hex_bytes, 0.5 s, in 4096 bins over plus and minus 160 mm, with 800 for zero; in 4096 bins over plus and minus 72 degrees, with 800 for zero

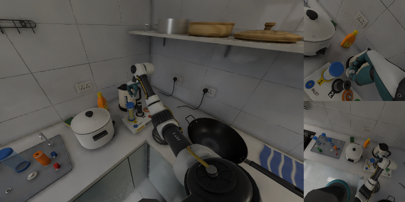R -122 407 643, 0 100 0, -88 0 47, 7, tips 15 35 124, 23 57 126, 6 58 125, -10 43 56, -22 42 51. Base. Head -45 34. Camera 1465, 1 58 81, 100 -2 0

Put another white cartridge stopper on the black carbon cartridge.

64E73DA8980280485CFFF800800800800800800800800800800800800800800800800800800800800
